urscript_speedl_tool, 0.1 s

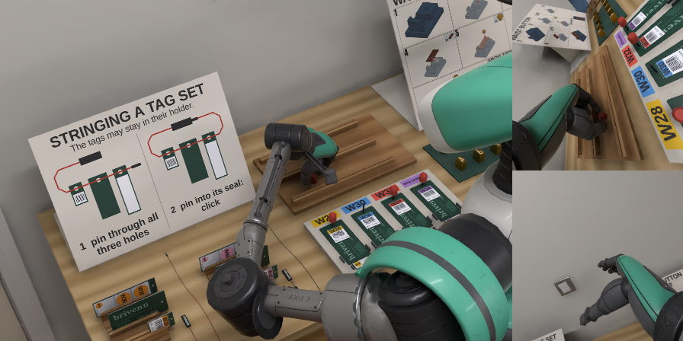R 186 671 1222, -91 34 21, 10 -31 94, 96, tips 15 -12 123, 21 106 124, 4 106 125, -13 107 122, -28 104 102. L 44 1112 1152, -18 96 20, -73 0 -68, 12, tips 15 -28 125, 15 -66 125, 6 -43 74, -10 -40 66, -21 -39 59. Camera 1995, -5 69 73, 100 7 0

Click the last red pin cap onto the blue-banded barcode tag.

speedl(in_tool([0.000, 0.000, 0.000, 0.00, 0.00, 0.00]), a=5) # right
rq_move(0) # right
set_thumb([0.000, 0.000, 0.000]) # right
set_index([0.000, 0.000, 0.000]) # right
set_middle([0.000, 0.000, 0.000]) # right
set_ring([0.000, 0.000, 0.000]) # right
set_little([0.000, 0.000, 0.000]) # right
speedl(in_tool([0.000, 0.000, 0.000, 0.00, 0.00, 0.00]), a=5) # left
rq_move(223) # left
set_thumb([0.000, 0.000, 0.000]) # left
set_index([0.000, 0.000, 0.000]) # left
set_middle([0.000, 0.000, 0.000]) # left
set_ring([0.000, 0.000, 0.000]) # left
set_little([0.000, 0.000, 0.000]) # left
